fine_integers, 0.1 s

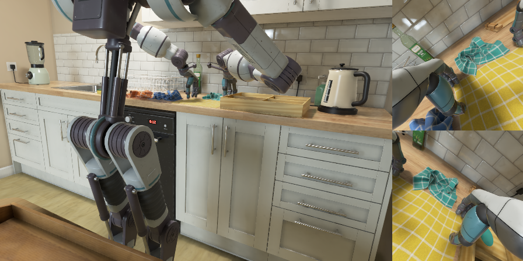R 755 -77 940, -1 -1 -100, 100 -1 -1, 60, tips 21 18 153, 30 98 155, 6 98 154. L 758 172 940, 1 1 -100, -100 0 -1, 61, tips 22 -17 153, 30 -98 155, 6 -98 155. Base. Camera -654 -606 1128, 86 45 -25, 47 -88 3
75508,-7667,94031,-22318,-22098,126,5976,2149,1807,15303,2968,9808,15491,595,9836,15426,75824,17166,93991,-22123,22097,57,6053,2155,-1731,15300,2953,-9821,15501,585,-9827,15466,0,0,0

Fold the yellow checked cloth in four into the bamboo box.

75506,-7567,93431,-22319,-22095,126,5969,2170,1817,15307,3006,9857,15490,596,9845,15422,75926,17068,93391,-22123,22092,55,6059,2094,-1657,15360,2947,-9797,15499,591,-9798,15477,-5,8,0
